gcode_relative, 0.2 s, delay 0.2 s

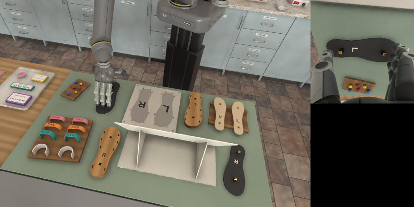R 493 -154 50, 0 0 -100, 92 39 0, 152, tips 0 -92 176, 30 90 178, 0 90 178, -30 90 178. Base. Camera 1043 448 847, -58 -33 -75, -54 84 6

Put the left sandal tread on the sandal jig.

G91 G1 X0.4 Y-0.2 Z-1.4
